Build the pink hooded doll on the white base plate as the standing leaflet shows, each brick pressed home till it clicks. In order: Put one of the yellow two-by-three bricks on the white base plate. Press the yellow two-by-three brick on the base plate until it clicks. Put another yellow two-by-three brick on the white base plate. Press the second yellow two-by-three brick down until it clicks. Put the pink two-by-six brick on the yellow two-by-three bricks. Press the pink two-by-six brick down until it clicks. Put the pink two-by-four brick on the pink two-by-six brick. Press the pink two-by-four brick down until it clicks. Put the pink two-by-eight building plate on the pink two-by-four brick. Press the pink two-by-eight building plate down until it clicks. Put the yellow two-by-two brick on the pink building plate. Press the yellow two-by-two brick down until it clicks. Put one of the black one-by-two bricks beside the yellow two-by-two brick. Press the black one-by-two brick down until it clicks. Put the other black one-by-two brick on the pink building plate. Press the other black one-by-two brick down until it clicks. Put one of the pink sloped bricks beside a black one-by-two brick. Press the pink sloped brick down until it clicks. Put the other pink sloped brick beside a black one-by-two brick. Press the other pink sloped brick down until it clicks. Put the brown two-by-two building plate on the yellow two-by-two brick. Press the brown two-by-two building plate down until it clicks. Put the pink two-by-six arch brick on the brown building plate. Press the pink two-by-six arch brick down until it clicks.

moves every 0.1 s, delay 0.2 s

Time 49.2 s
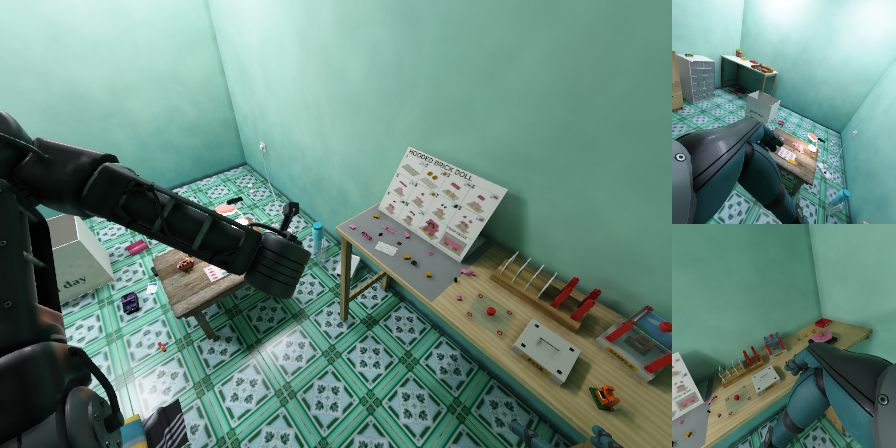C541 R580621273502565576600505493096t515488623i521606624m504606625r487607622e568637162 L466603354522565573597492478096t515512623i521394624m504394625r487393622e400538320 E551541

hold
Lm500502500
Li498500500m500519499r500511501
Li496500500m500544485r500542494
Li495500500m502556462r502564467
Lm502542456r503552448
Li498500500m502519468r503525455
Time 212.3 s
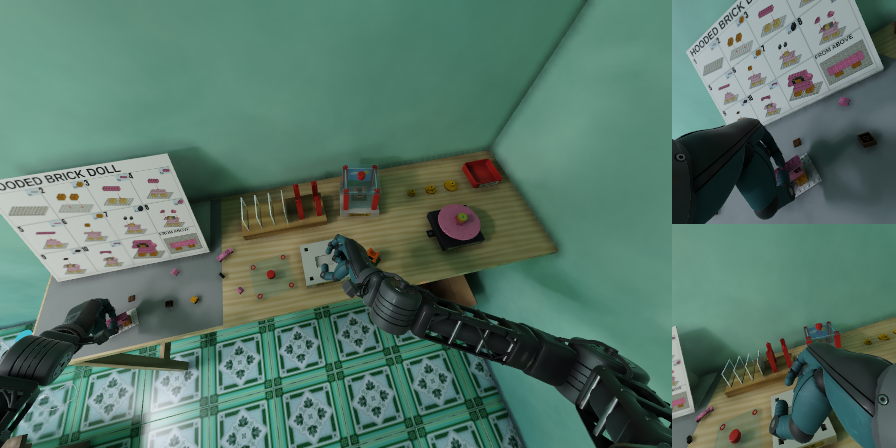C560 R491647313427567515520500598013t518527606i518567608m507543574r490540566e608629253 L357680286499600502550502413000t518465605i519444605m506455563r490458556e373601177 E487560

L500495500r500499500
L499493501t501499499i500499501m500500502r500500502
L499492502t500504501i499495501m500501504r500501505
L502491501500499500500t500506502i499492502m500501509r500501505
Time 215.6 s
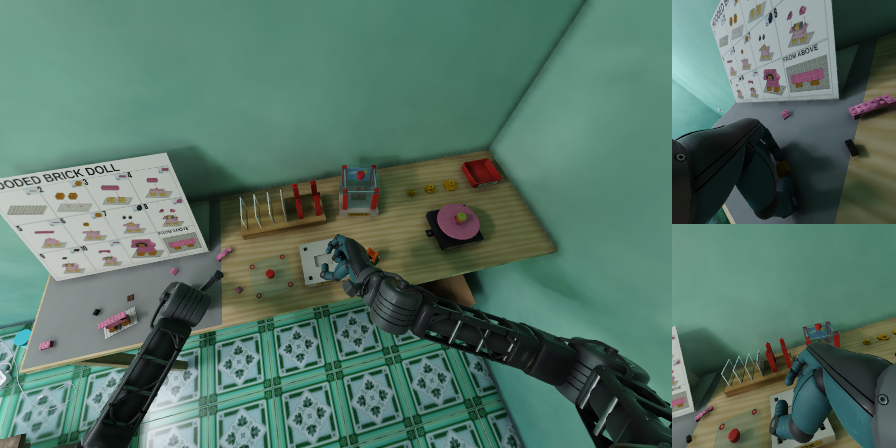C560 R491647313427567515520500598013t518527606i518567608m507543574r490540566e607629254 L400688300500600501591500459014t517474606i517432607m506457574r490460566e400634201 E487560

Li500504501
Lt500498500i500505500
Li501505500
Lt500499500i501505500
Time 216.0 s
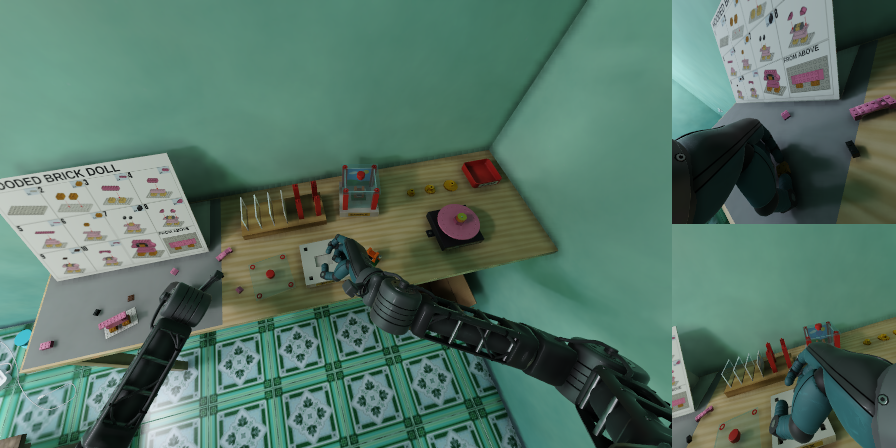C560 R491647313427567515520500598013t518527606i518567608m507543574r490540566e608629254 L400688300500600501591500459008t517469606i518436608m506457574r490460566e400634201 E487560

Lt500498500i500505500
Lt500497500i500505500
Lt500500499i500501499
Lt501497498i501503498m500500498r500500498
Lt501494496i501506496m500500497r500500497
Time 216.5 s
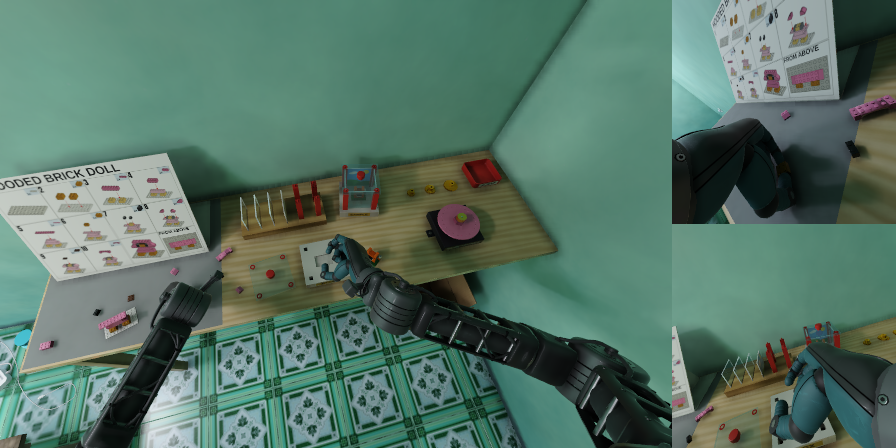C560 R491647313427567515520500598013t518527606i518567608m507543574r490540566e608629254 L400688300500600501591500459005t517468607i518440608m506457574r490460566e400634201 E487560

Lm500500497
Li501507497m500500497r500500497
Lt500494498m500500497r500500497
Lm500500497
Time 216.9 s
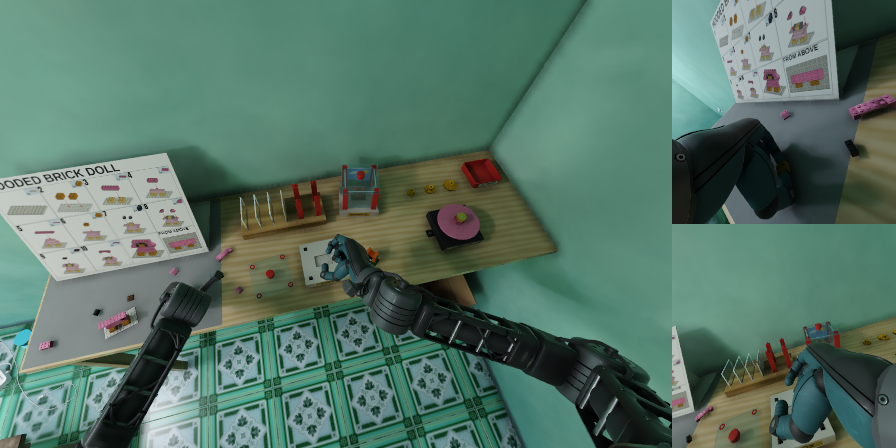C560 R491647313427567515520500598013t518527606i518567608m507543574r490540566e608629254 L400688300500600501591500459004t518467606i518440607m507457571r490460563e400634201 E487560

Lm500500497r500500497
hold
L501500499m500500497r500499497
L500494499
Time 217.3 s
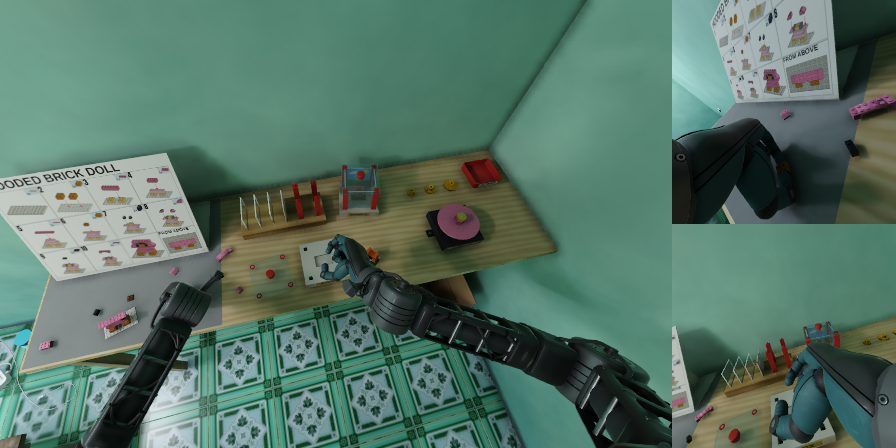C560 R491647313427567515520500598013t518527606i518567608m507543574r490540566e608629254 L400688300500600501591500459004t518467606i518440607m507457567r490460560e400634201 E487560

L498486499500501500500
L488480497500504501500m500499498r500499498
L476478493500509500500
L464479488500514500500e466473476
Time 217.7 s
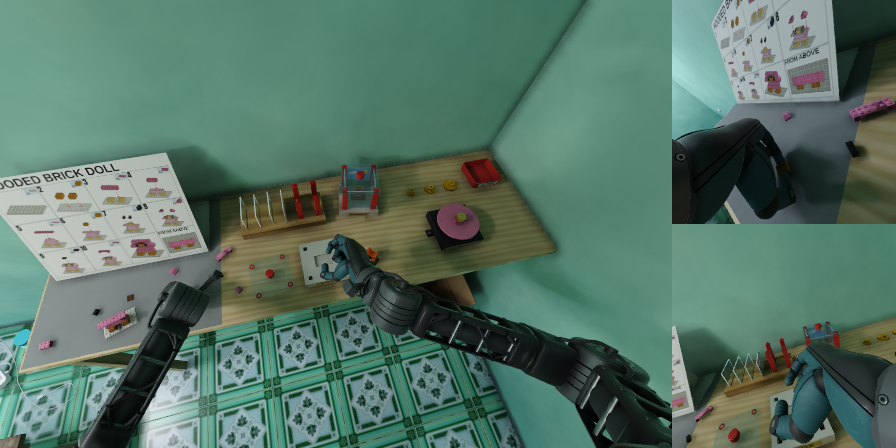C560 R491647313427567515520500598013t518527606i518567608m507543574r490540566e607629254 L400684300501600501591500458004t518467606i518440608m507457565r490459557e397632199 E487560

L456481484500517500500e461464470
L452483483500519500500e463458468
L451486483500519499500e466453469
L451489483500519499500
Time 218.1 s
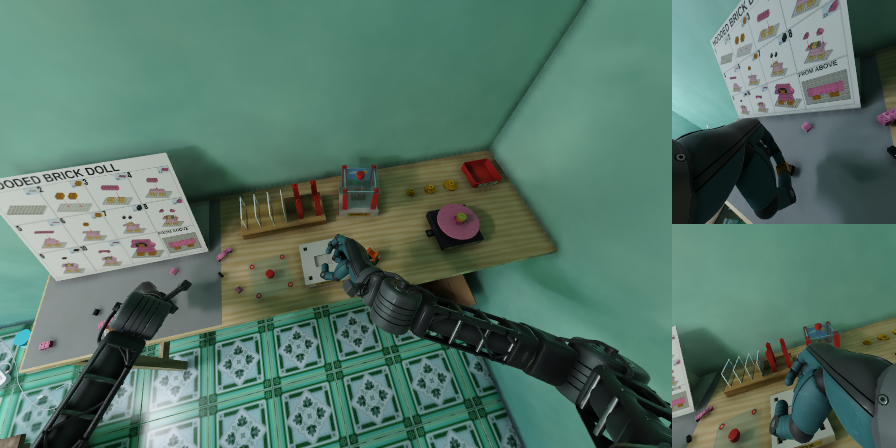C560 R491647313427567515520500598013t518527606i518567608m507543574r490540566e608629254 L383675294500600500579500439004t518467606i518440608m507456563r490458556e382618187 E487560

L452491483501519500500
L458497485501517500500
L466505489500513500500
L480512494500508500500
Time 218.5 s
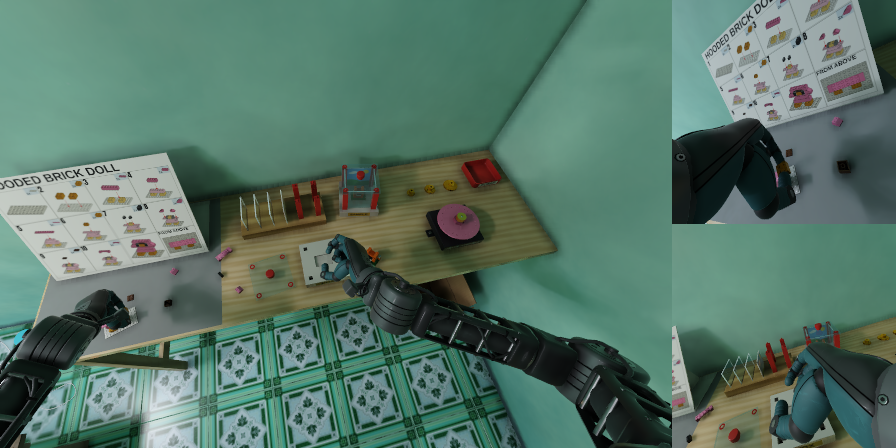C560 R491647313427567515520500598013t518527606i518567608m507543574r490540566e608629254 L363671287500600500559500419004t518467606i518440608m507456563r490458556e371597178 E487560

L493515498
L500511499
hold
hold
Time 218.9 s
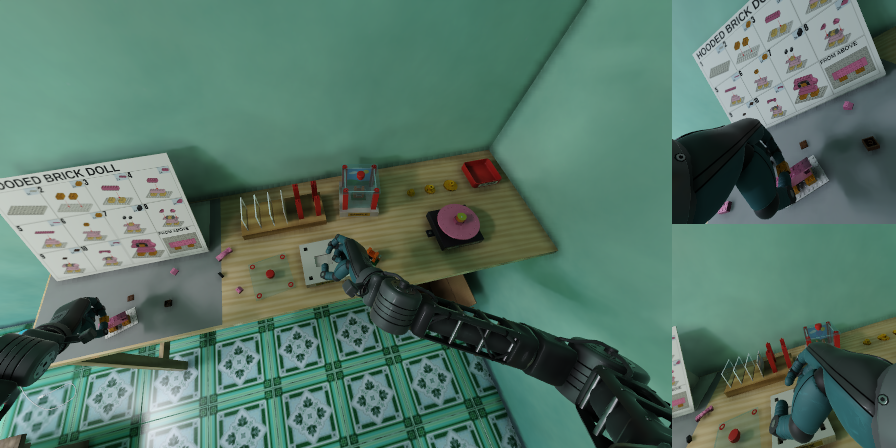C560 R491647313427567515520500598013t518527606i518567608m507543574r490540566e608629254 L356676284500600500550500413004t518467606i518440608m507456563r490458556e371596177 E487560

hold
L502502501502500500500
L503503502503500500500
L502504501
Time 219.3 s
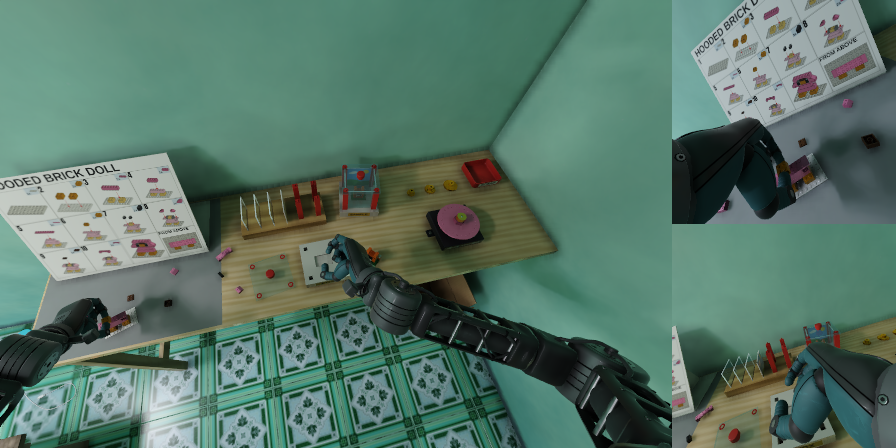C560 R491647313427567515520500598013t518527606i518567608m507543574r490540566e608629254 L356676284500600501550501414004t518467606i518440608m507456563r490458556e371596177 E487560

L500504501
L499503501501500500500
L499502501
L498502501
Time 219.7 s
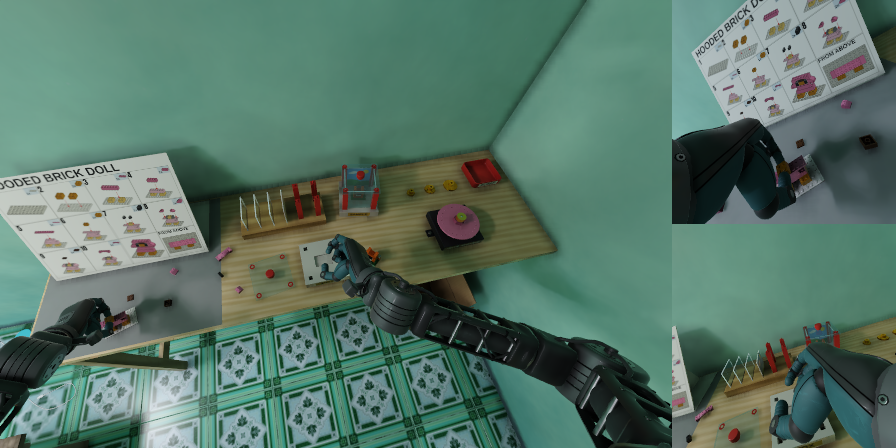C560 R491647313427567515520500598013t518527606i518567608m507543574r490540566e607629254 L356678285500600503550503414004t518467606i518440608m507456563r490458556e371598177 E487560

hold
L499501500
L500502500
hold
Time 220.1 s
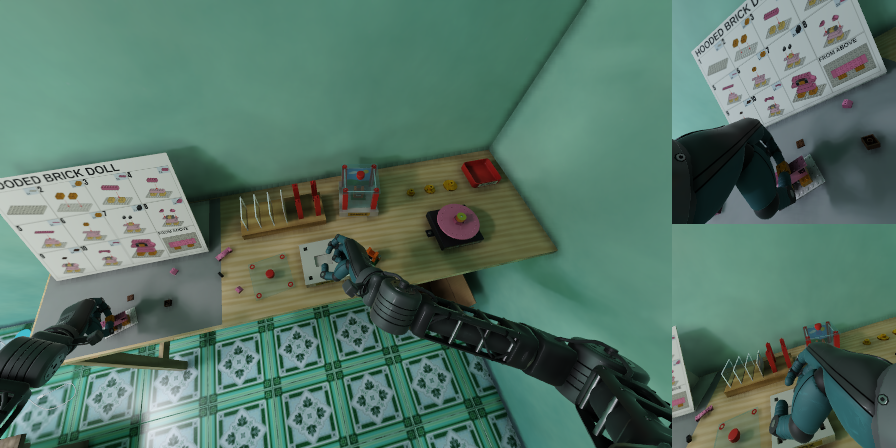C560 R491647313427567515520500598013t518527606i518567608m507543574r490540566e607629254 L356678285500600504550503414004t518467606i518440608m507456563r490458556e372599177 E487560

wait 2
L501503499
hold
L501502499
L500500500t500496498i501506497r500499500
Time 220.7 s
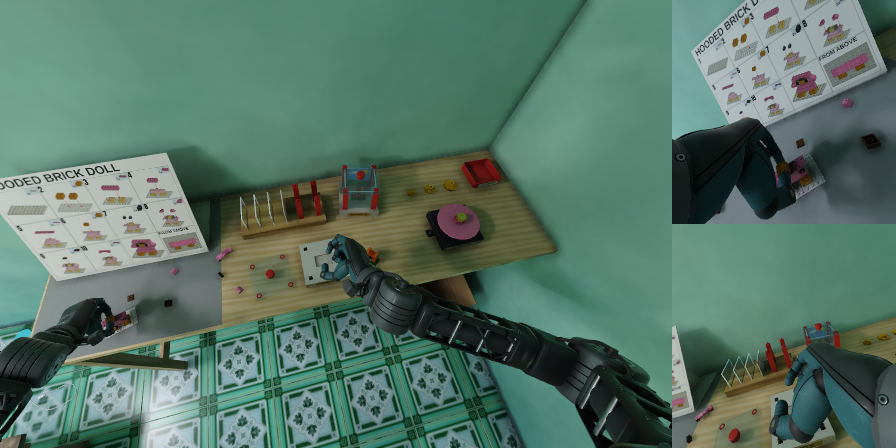C560 R491647313427567515520500598013t518527606i518567608m507543574r490540566e608629254 L356679285500600504550503414004t518467606i518440608m507456563r490458556e372599177 E487560

Lt500499499i500502499
Lt500501500i500499500r500501500
Lt500504501i500497500r500501500
Lt500504500i500496500
hold
Lm500501504r500501503
Lm500500506r500501505
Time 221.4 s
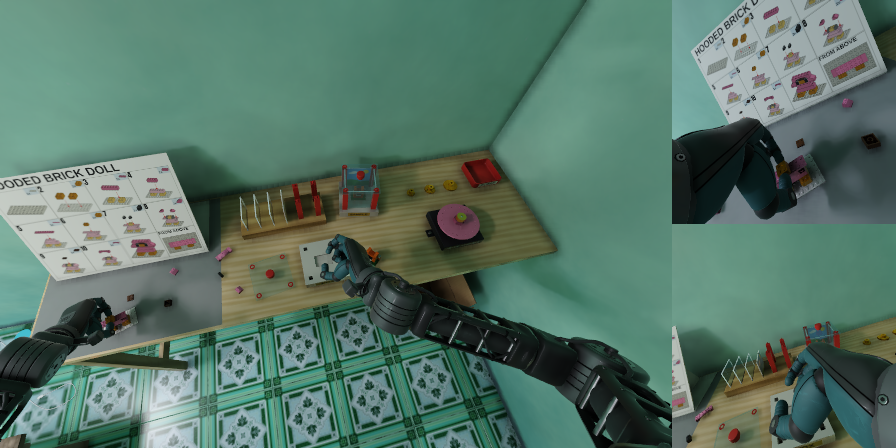C560 R491647313427567515520500598013t518527606i518567608m507543574r490540566e607629254 L356679285500600504550503414010t518471606i518437608m507456563r490458556e372599177 E487560

Lm500500506r500502506
Lm500500506r500501506
Lm500500505r500500505
L501497500
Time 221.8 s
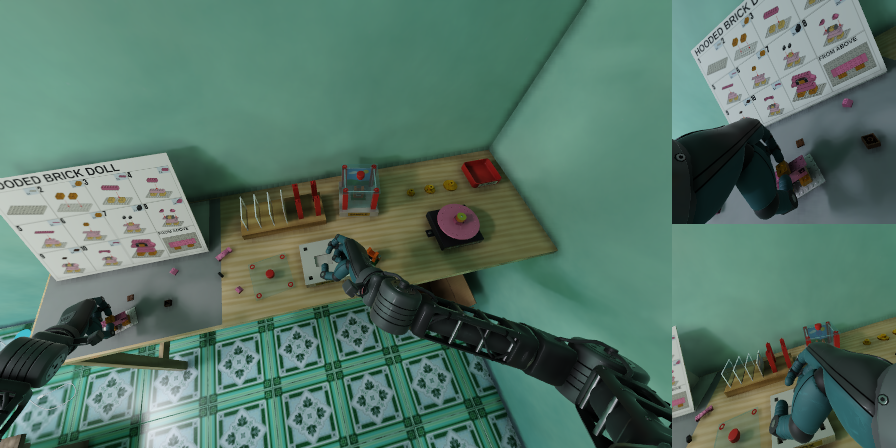C560 R491647313427567515520500598013t518527606i518567608m507543574r490540566e607629254 L356679285500600504550503414010t518471606i518436608m507456569r490460561e372599177 E487560

L501493499t500495500i500505500m500500502r500500502
L501491499499500501500
L500492500498500501500i500505500r500500501
L501495500498500500500t500498500i501504500
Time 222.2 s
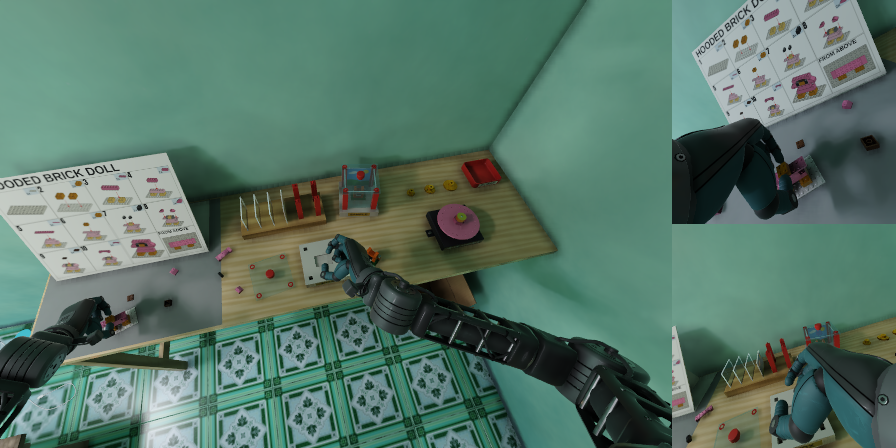C560 R491647313427567515520500598013t518527606i518567608m507543574r490540566e607629254 L356677285500600504550503414007t518469606i518438608m507456574r490460565e371597177 E487560

L501499500t500498500i500502500
L500502500499500500500
L499503500
L500505499t500500499i500503499r500500499
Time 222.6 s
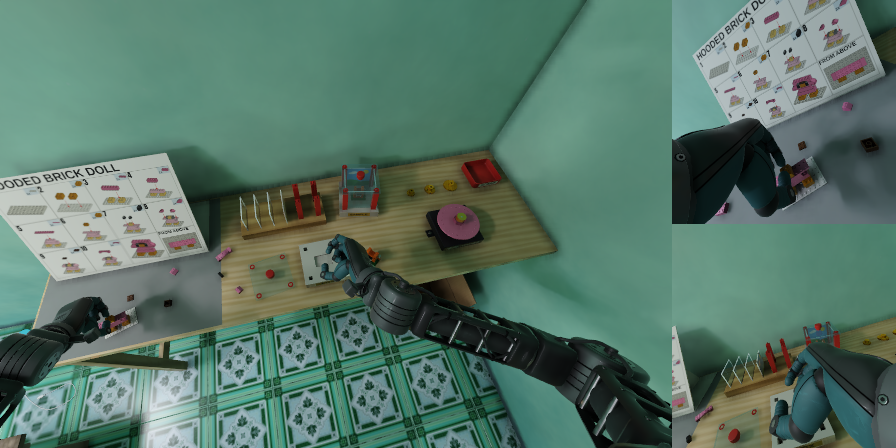C560 R491647313427567515520500598013t518527606i518567608m507543574r490540566e607629254 L356675285499600501550501414001t518465606i518442608m507457574r490460566e371597177 E487560

L501508498t500497498i501505498m500500497r500500497
L502510497t500495497i501506497
L503512495i501505499m500500497r500500497
L504514495t501495499m500500497r500500497
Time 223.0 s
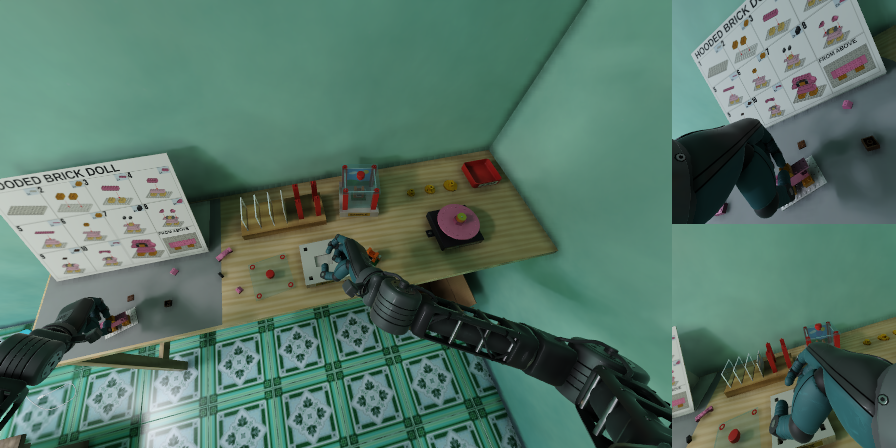C560 R491647313427567515520500598013t518527606i518567608m507543574r490540566e608629254 L356677285499600501550502414000t518464605i519446605m507457572r490460564e371598177 E487560

L504516494m500500497
L505516494m500500497r500500497
hold
Lt501496499i500501502m500500497r500499497
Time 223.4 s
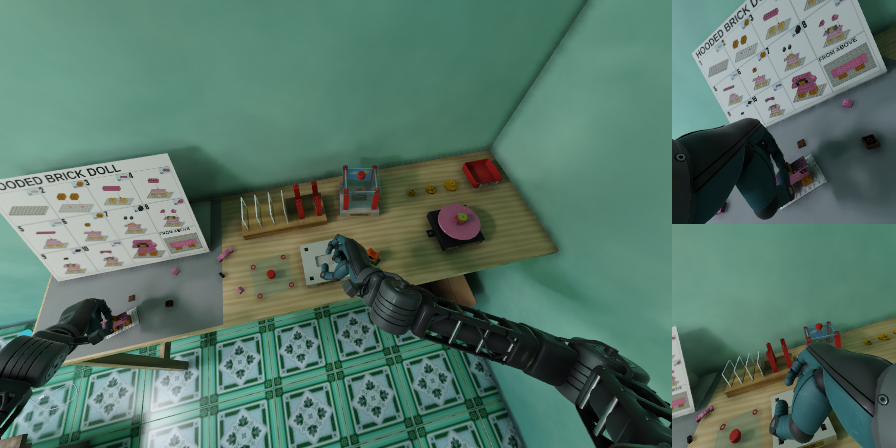C560 R491647313427567515520500598013t518527606i518567608m507543574r490540566e608629253 L356677285499600503550503414000t518464604i520448603m507456568r490460561e372598177 E487560

Lm500500497r500499497
Lm500500497
L504511496m500499498r500499498
L503505498m500499498
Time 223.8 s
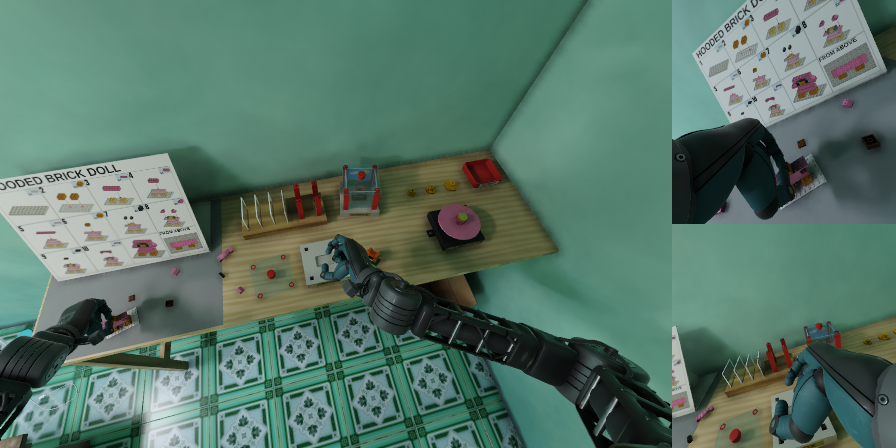C560 R491647313427567515520500598013t518527606i518567608m507543574r490540566e608629253 L356677285499600503550503414000t518464604i520448603m507456565r490459557e372598177 E487560

L502500499r500499499
L501496500t500496499m500499499r500499500
L500494501t500499500i499498502m500500502r500500502
L499492502t500503501i499493502m500502507r500501505
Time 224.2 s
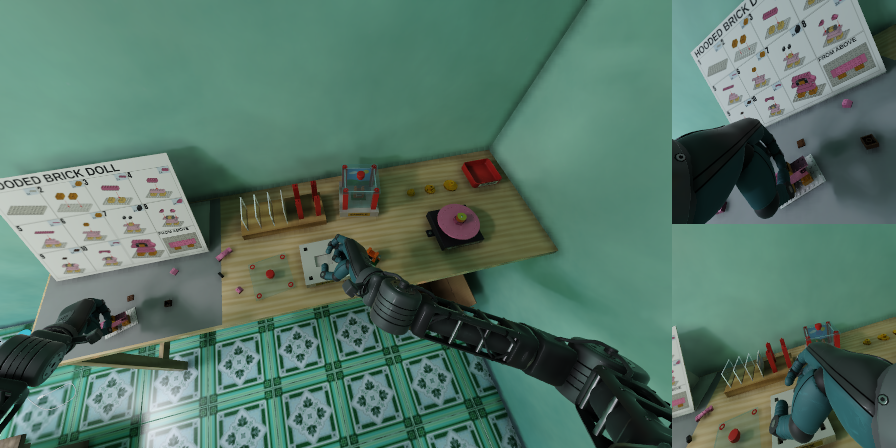C560 R493651311427567515521500598013t518527606i518567608m507543574r490540566e609633251 L358680283499600501550501413000t518462604i520449605m507455563r490457556e372601175 E487560

L498491501500502500500t499505502i498491503m500501507r500500507
L497491501500504500500t500505502i499492502r500502508
L491494502499509500500i499496501m499500506r500501505
L486498504499515499500t500506500i499494500r500501503
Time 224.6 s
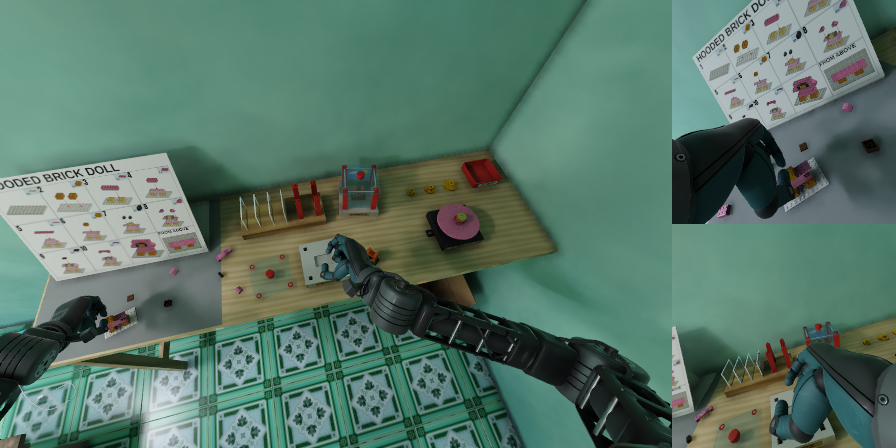C560 R491647313427567515520500598013t518527606i518567608m507543574r490540566e607629254 L355673285499600501548501412002t518466606i518440608m507456570r490458563e370594178 E487560

L482500505500519499500t499508500i499493500m500500502
L480502505500520500500m500499501e497495511
L479503505500520500500
L479504506500521500500t500501500m500500501
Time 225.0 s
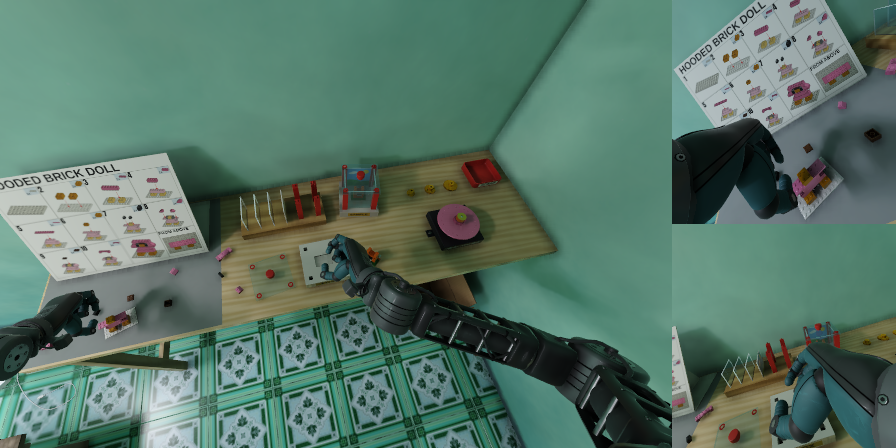C560 R491647313427567515520500598013t518527606i518567608m507543574r490540566e608629254 L348673287500600500524500403014t517473606i517433608m506456573r490459566e368590181 E487560

L481507506500521500500
L484512505500518500500
L489517504500514500500
L495518502500508500500
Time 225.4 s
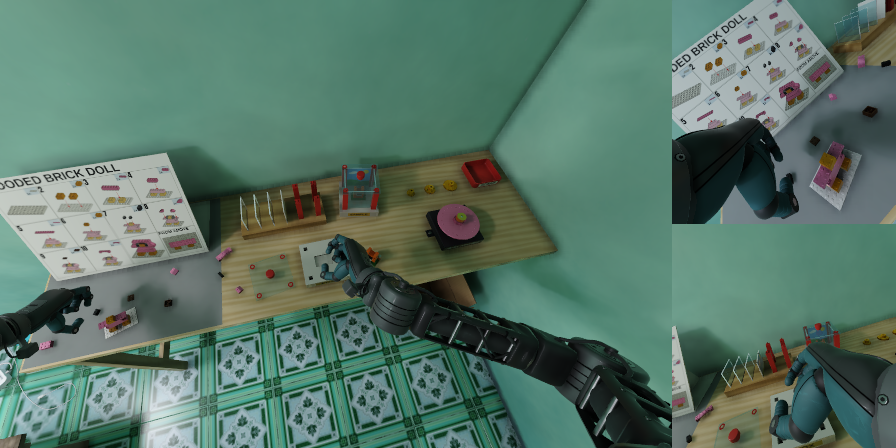C560 R491647313427567515520500598013t518527606i518567608m507543574r490540566e608629254 L339676289500600500495500400015t517474606i517432608m506456574r490459566e371599188 E487560

L498514501
L499507499500501501500
hold
L500500500
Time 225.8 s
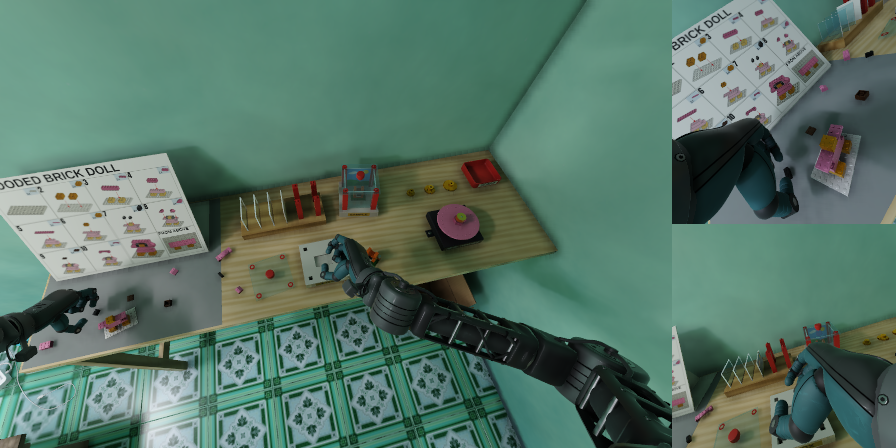C560 R491647313427567515520500598013t518527606i518567608m507543574r490540566e607629254 L338682290500600500488500401015t517474606i517432608m506456574r490459566e373605192 E487560

hold
L500501501
L499503502
L499505504
L499508504
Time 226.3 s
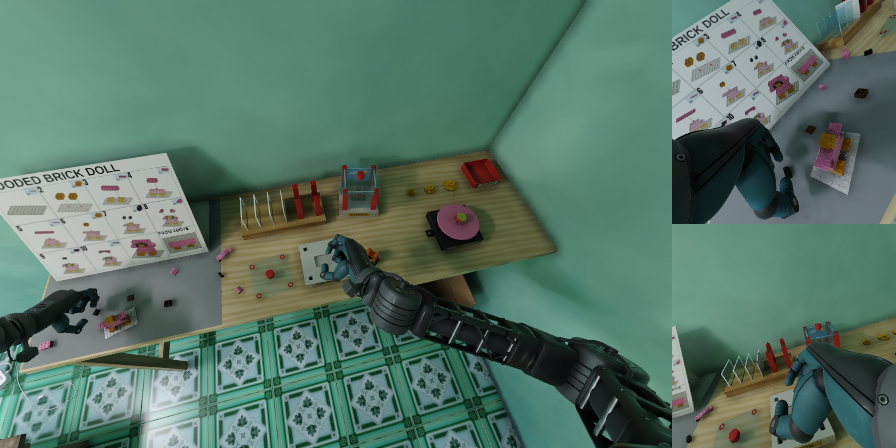C560 R491647313427567515520500598013t518527606i518567608m507543574r490540566e607629254 L338682290500600500488500401015t517474606i517432608m506456574r490459566e373605193 E487560

L499510503
L499510501
L500509500
L500507499
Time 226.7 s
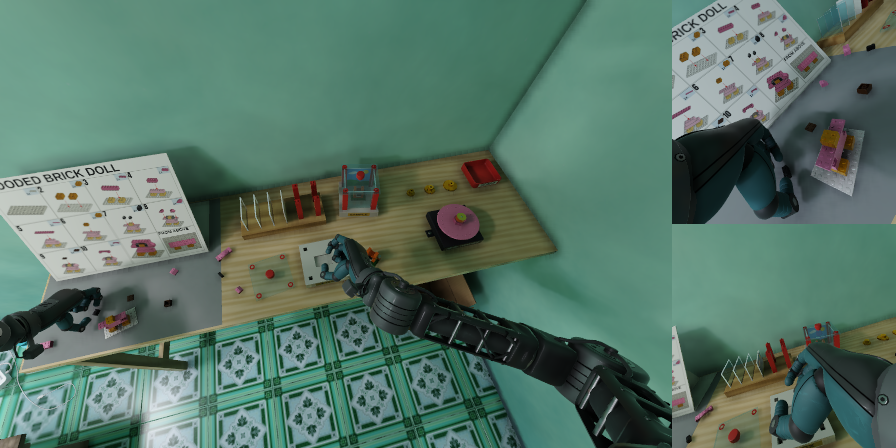C560 R491647313427567515520500598013t518527606i518567608m507543574r490540566e607629254 L337685292500600500488500401015t517474606i517432608m506456574r490459566e375608196 E487560

L500504500
L500502500
hold
Lt500495500i500505500
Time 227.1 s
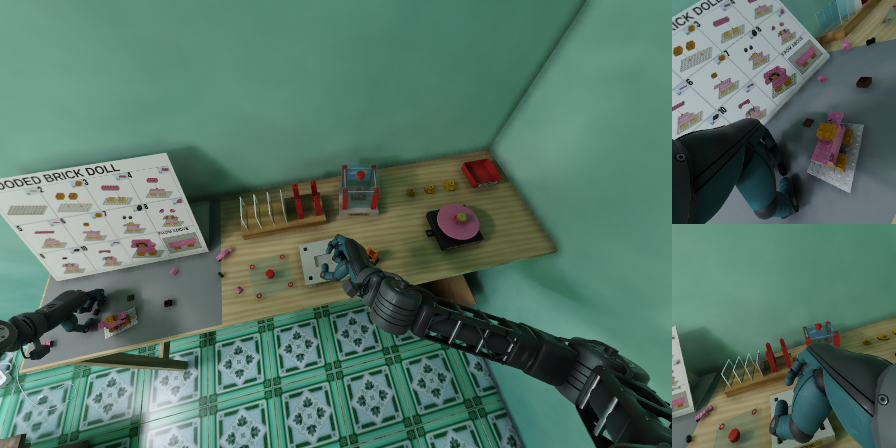C560 R491647313427567515520500598013t518527606i518567608m507543574r490540566e607629254 L337688291500600500488500401015t517474606i517433608m506456574r490459566e376609197 E487560

hold
hold
Lt500498500i500505500
Lt500498500
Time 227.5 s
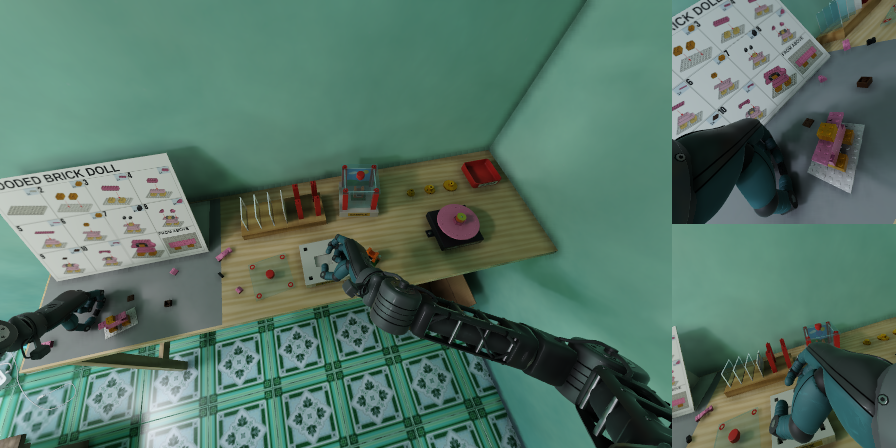C560 R491647313427567515520500598013t518527606i518567608m507543574r490540566e608629254 L337688291500600500488500401008t517470606i518437608m506457574r490459566e376609197 E487560

Li500505500
Lt500497500i500505500
Lt500501499i500501499
Lt501498498i501502498m500500498r500500499
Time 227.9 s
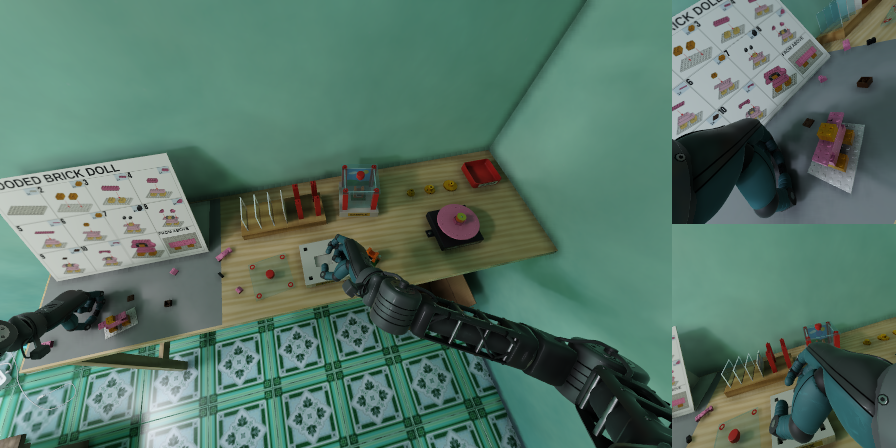C560 R491647313427567515520500598013t518527606i518567608m507543574r490540566e608629254 L337688292500600500488500401005t517468607i518440608m506457574r490459566e376609197 E487560

Lt501496497i501504497m500500497r500500497
Lm500500497
Lt500496499i500505499m500500497r500500497
Lm500500497r500500497
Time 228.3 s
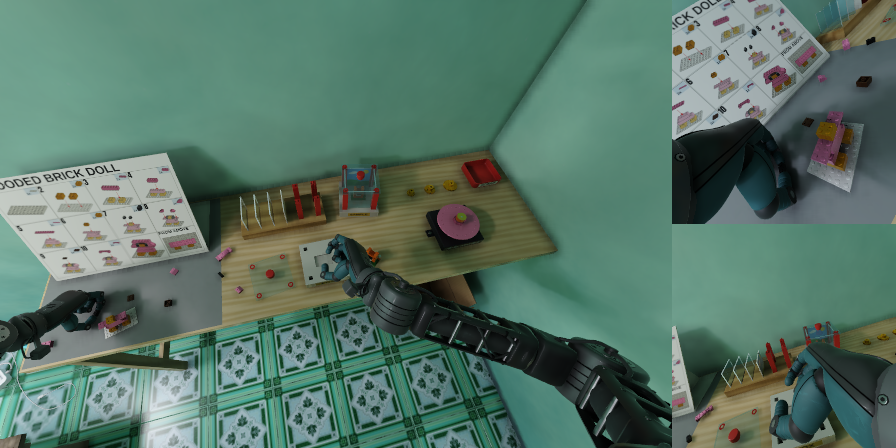C560 R491647313427567515520500598013t518527606i518567608m507543574r490540566e608629254 L337688291500600500488500401004t518467606i518440607m506456572r490459563e376609197 E487560

Li501505498m500500497
Lm500500497r500500497
L500499500
L500493500t500496498m500500497r500499497
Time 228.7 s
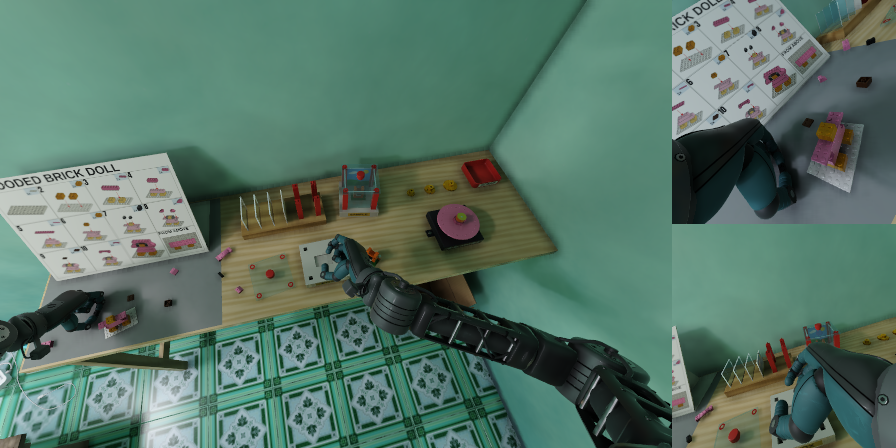C560 R491647313427567515520500598013t518527606i518567608m507543574r490540566e608629254 L337688291500600500488500401004t518467606i518441608m506456568r490459560e376609196 E487560

L501485499500498500500
L504479497500493500500m500500497r500499498
L509476494500488500500
L514479491500483500500m500499498r500499498
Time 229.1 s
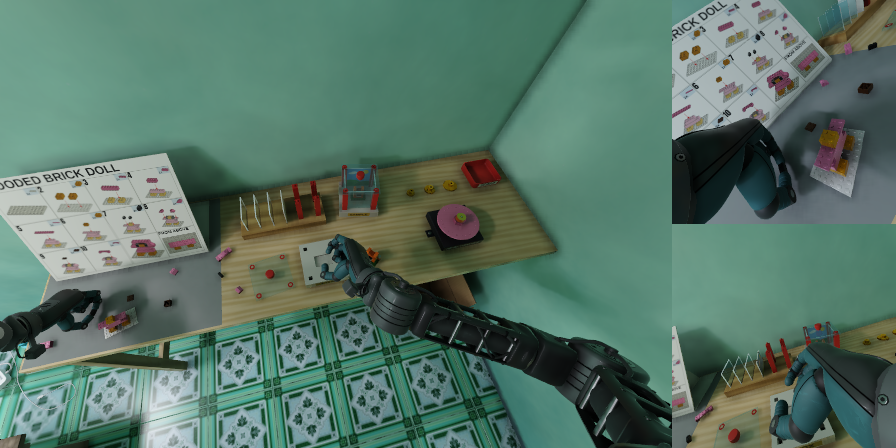C560 R491647313427567515520500598013t518527606i518567608m507543574r490540566e607629254 L338682291500600500492500400004t518467606i518440608m506456565r490458557e373605192 E487560

L518482490501480500500
L520484490501479499500e491470480
L519485491501479499500e496480482
L518489491501479499500e499489485
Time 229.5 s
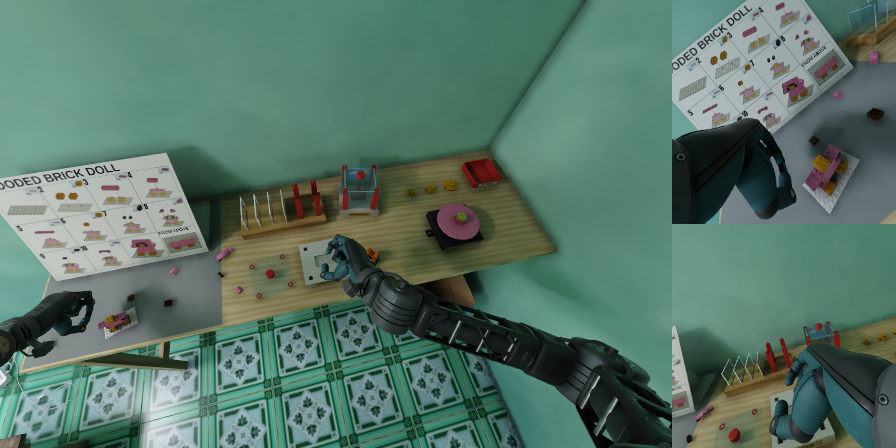C560 R491647313427567515520500598013t518527606i518567608m507543574r490540566e608629254 L345674287499600500520500402004t518467606i518440608m506455563r490457556e368591182 E487560

L516496492501481499500
L512503494501485500500
L507510497501491500500
L502512499
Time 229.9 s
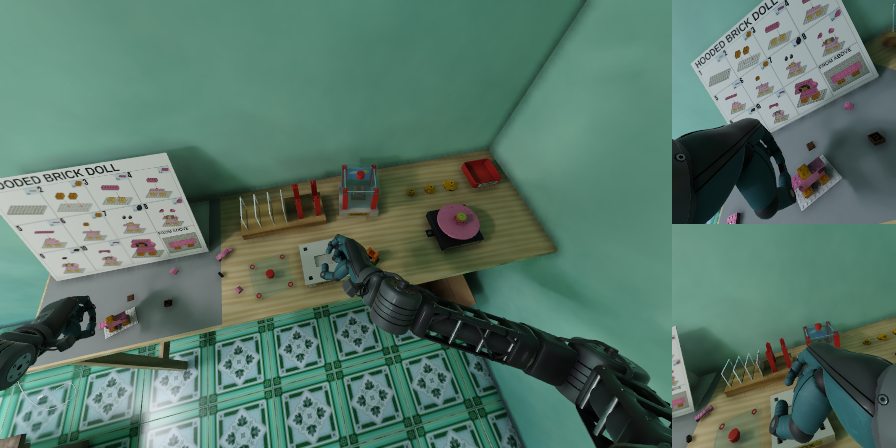C560 R491647313427567515520500598013t518527606i518567608m507543574r490540566e608629254 L352672283500600502545502411004t518467606i518440608m506455563r490457555e368589177 E487560

L500508500
hold
hold
hold
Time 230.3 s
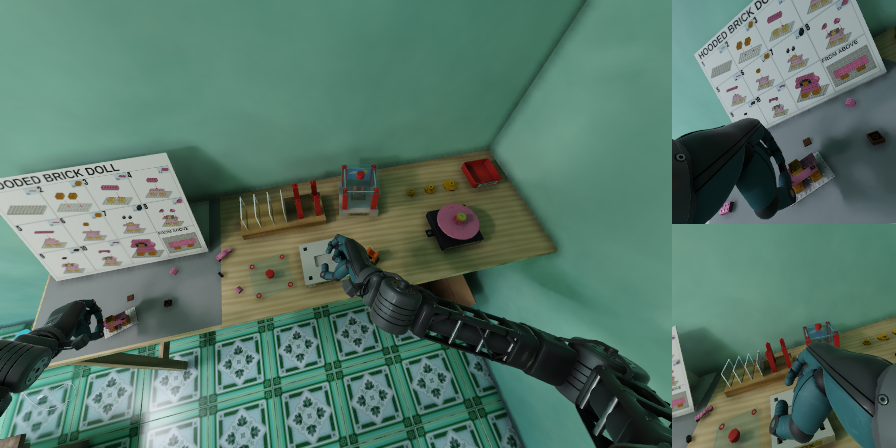C560 R491647313427567515520500598013t518527606i518567608m507543574r490540566e607629254 L353675283500600502548502412004t518467606i518440608m506455563r490457555e370593176 E487560

hold
hold
L499499500
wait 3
L501502499
L501504499500499500500
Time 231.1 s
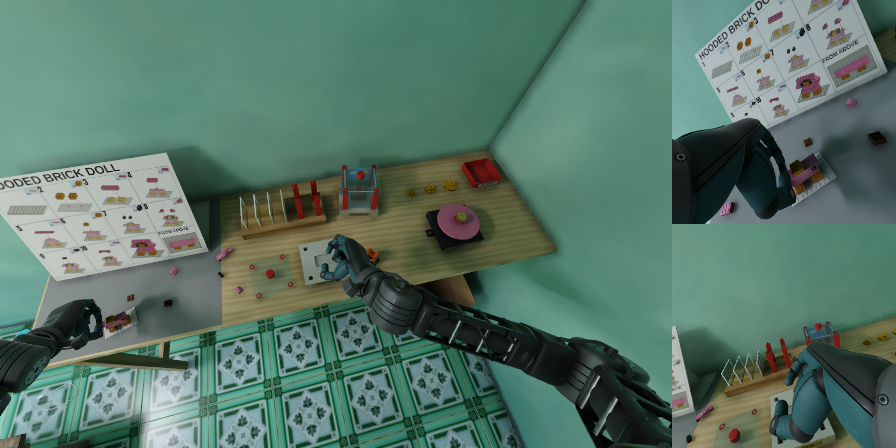C560 R491647313427567515520500598013t518527606i518567608m507543574r490540566e607629254 L353675283500600502548502412004t518467606i518440608m506455563r490457555e370593176 E487560

L502505499
L502505499
L501504500
L499503501
